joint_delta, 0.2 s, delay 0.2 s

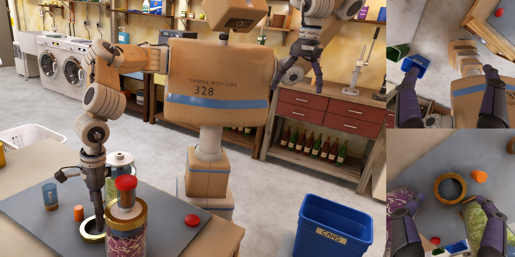R joints 102 25 -130 55 -66 28 -80, 502 -370 923, 0 0 -100, -93 -38 0, 103, tips 0 -60 146, 0 60 147. L joints 161 23 -115 109 -77 62 -101, 282 201 1240, 0 0 -100, 0 -100 0, 126, tips 0 75 146, 0 -74 147. Torso joints 534. Base. Camera 1100 -199 1429, -92 10 -39, 7 99 9

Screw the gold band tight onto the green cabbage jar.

R478500531478482480478501t500500500i500501500 L502499498499501502499500 B500500500
